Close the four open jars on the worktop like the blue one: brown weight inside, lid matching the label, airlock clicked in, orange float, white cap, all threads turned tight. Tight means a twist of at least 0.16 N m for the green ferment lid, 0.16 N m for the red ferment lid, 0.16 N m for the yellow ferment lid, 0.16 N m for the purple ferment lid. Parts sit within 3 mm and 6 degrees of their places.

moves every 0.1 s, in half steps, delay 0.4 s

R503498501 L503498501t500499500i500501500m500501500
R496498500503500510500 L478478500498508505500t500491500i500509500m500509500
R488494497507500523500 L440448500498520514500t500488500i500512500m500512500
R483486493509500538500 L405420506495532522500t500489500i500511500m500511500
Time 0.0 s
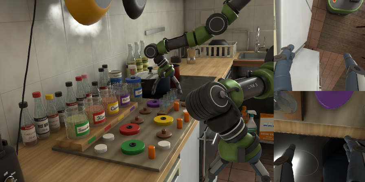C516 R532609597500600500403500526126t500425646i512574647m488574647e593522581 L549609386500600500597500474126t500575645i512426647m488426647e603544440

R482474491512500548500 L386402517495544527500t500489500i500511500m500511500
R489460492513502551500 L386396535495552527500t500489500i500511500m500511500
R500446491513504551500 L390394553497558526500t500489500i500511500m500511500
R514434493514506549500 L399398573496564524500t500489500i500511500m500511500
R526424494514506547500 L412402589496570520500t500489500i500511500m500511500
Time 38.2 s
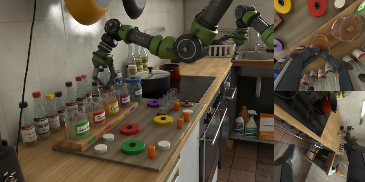C516 R623561629476565572479424562126t500425646i512574647m488574647e656546524 L460579529503600501409503458004t500513644i512492646m488490646e544536487

hold
hold
hold
Lt500494498i500505498m500506498
Lt500498499i500502499m500502499
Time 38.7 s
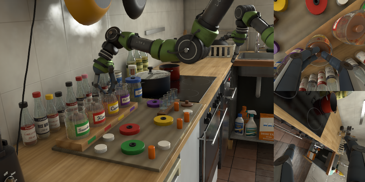C516 R623561629476565572479424562126t500425646i512574647m488574647e656546524 L460584529503600501409503458004t500513644i512492646m488490646e545536486

Lt500501500i500499500m500499500
Lt500502500i500498500m500498500
hold
hold
L502496499
L502484499t500499500i500497500m500499500
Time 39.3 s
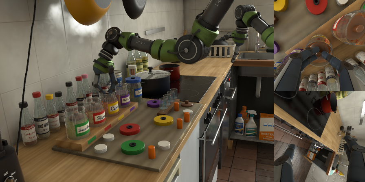C516 R623561629476565572479424562126t500425646i512574647m488574647e656546524 L460584529503600501409503458008t500514645i512491647m488488647e545536486

L506470499i500496500
L532454507500502500500t500500501i500496500
L562448519t500501501m500499500
L599460530
L620476538498502501500
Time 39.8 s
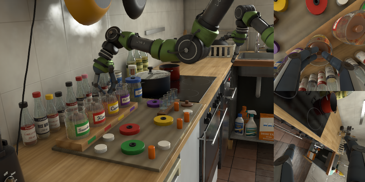C516 R623561629476565572479424562126t500425646i512574647m488574647e656546524 L460583529503600501409503458009t500514644i512488646m488487646e545536486

L635496542498502501500
L639508544498504501500
L639516544
L639520544
L639522544500502500500
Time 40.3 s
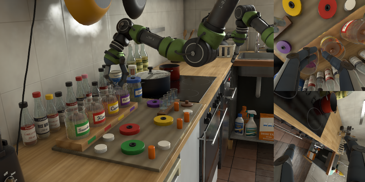C516 R623561629476565572479424562126t500425646i512574647m488574647e656546524 L479576535502600500409501459012t500515645i512486646m488486646e554540486

L639526544
L638528543500502500500
L638530543500502500500
L636532544
L635536542500502500500
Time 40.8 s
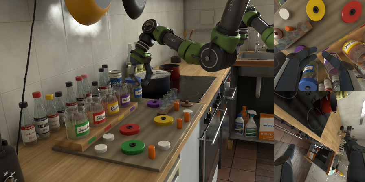C516 R623561629476565572479424562126t500425646i512574647m488574647e656546524 L503580544501600500408501460012t500515645i512486646m488486646e568545482

L635538542
L633542541500502500500
L628546541
L620550538500504500500
L595548528
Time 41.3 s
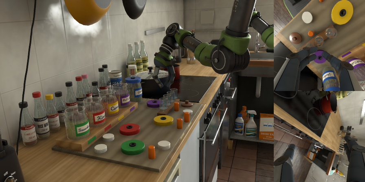C516 R623561629476565572479424562126t500425646i512574647m488574647e656546524 L532587553500600499408500461012t500515645i512486646m488486646e576547480

L567540519
L536526510
L517514503
hold
hold
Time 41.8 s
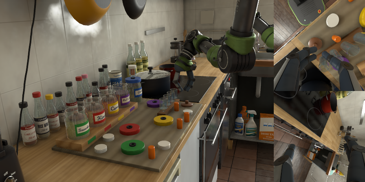C516 R623562629476565572479424562126t500425646i512574647m488574647e656546524 L551596559499600499407499463012t500515645i512486646m488486647e581547481

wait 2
L499508498t500504500i500496500m500496500
L496522497502500499500
L494544496
L495560494m500498500
L496560495t500501500i500499500
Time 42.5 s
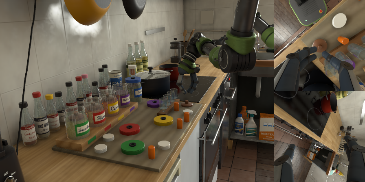C516 R623561629476565572479424562126t500425646i512574647m488574647e656546524 L553598560500600499407500463014t500516645i512485646m488485646e581547482

L497550495
L499530498
L501516497
hold
hold
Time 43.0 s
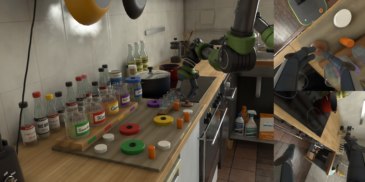C516 R623562629476565572479424562126t500425646i512574647m488574647e656546524 L552607560500600500407500463020t500519645i512482646m488482647e581547481

hold
hold
Lt500495500i500505500m500505500
hold
Lt500495500i500505500m500505500
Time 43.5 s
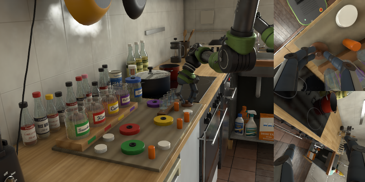C516 R623562629476565572479424562126t500425646i512574647m488574647e656546524 L552610560500600500407500463021t500520645i512482646m488481647e581547481

Lt500495500i500505500m500505500
Lt500495500i500505500m500505500
Lt500499500i500505500m500505500
L501498497t500499499i500501499m500501499
Lt500494497i500503498m500504498
Lt500489496i500505498m500506497
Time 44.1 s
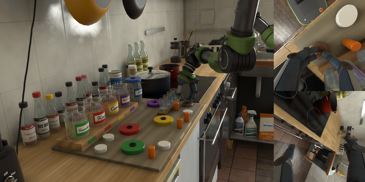C516 R623562629476565572479424562126t500425646i512574647m488574647e656546524 L552610560500600500407500463008t500513646i512488647m488488647e581547481

Lt500488495i500507497m500509497
hold
Lt500491496i500507497m500509496
hold
hold
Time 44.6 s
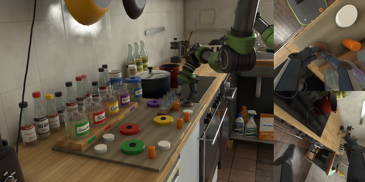C516 R623562629476565572479424562126t500425646i512574647m488574647e656546524 L551610560500600500407500463005t500511645i512490646m488488647e581547481

L501490497
L499474498
L497444499
L495410498500502500500
L486380498500504500500
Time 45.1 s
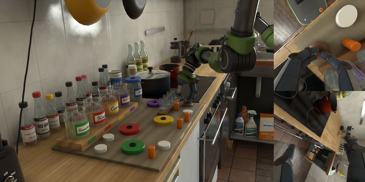C516 R623562629476565572479424562126t500425646i512574647m488574647e656546524 L552609560500600500407500463004t500511645i512490646m488488646e581547481

L476362496500504500500
L460356495500504500500
L444360494500504500500
L423370492
L404384490500502500500
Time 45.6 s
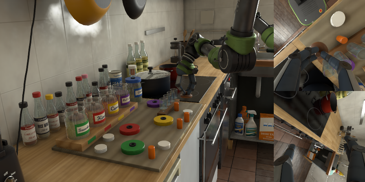C516 R623561629476565572479424562126t500425646i512574647m488574647e656546524 L550593560500600500407500464004t500511645i512490646m488488646e581547481

L386404488
L372424488
L362448486500498500500
L355466485
L351486485502498499500
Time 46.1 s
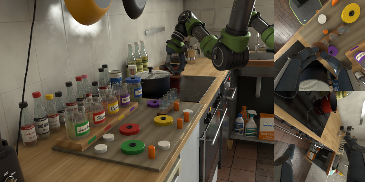C516 R623562629476565572479424562126t500425646i512574647m488574647e656546524 L535569559501600501406501466004t500511645i512490646m488488646e575544488

L349500486
L349514486502498499500
L352526487
L354536488500496500500
L361544487
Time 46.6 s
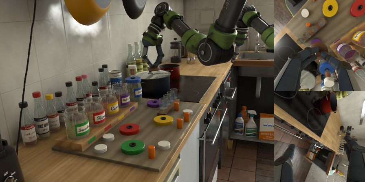C516 R623561629476565572479424562126t500425646i512574647m488574647e656546524 L504563557502600501406502465004t500511645i512490646m488488646e563540494

L379546489501496502500
L407542491503496501500
L442532495
L471518496
hold
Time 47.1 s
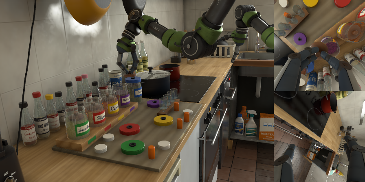C516 R623561629476565572479424562126t500425646i512574647m488574647e656546524 L479569555503600500407503464004t500511645i512490646m488488646e550534498

hold
hold
hold
hold
hold
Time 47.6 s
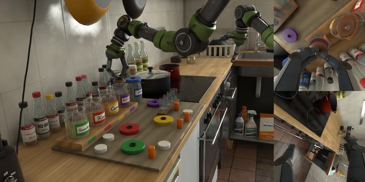C516 R623561629476565572479424562126t500425646i512574647m488574647e656546524 L471573554503600502407503462004t500511645i512490646m488488646e546531499

Lt500492497m500510496
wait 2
L501508497
L501520497498500501500
L501540497
L501554497
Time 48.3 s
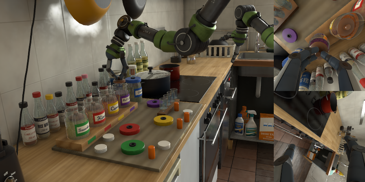C516 R623561629476565572479424562126t500425646i512574647m488574647e656546524 L471573554503600502407503462004t500511645i512490646m488488646e546531499

L501554497
L503544496
L501526497
L502512499
hold
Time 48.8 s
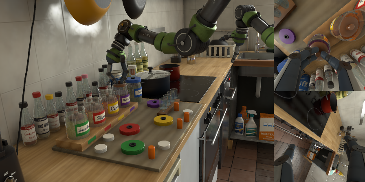C516 R623561629476565572479424562126t500425646i512574647m488574647e656546524 L471581554502600501407502462004t500511645i512490646m488488646e546532498

hold
hold
Lt500494498i500505499m500508497
Lt500498499i500502499m500503499
Lt500501500i500499500m500499500
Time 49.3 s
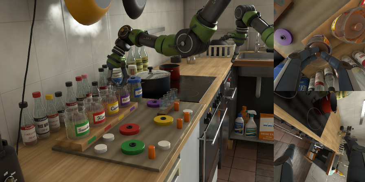C516 R623561629476565572479424562126t500425646i512574647m488574647e656546524 L471584554502600501407502462004t500511645i512490646m488488646e547532498

Lt500502500i500498500m500498500
Li500498500m500498500
hold
hold
L501490497i500499500
L501480497t500501500i500498500
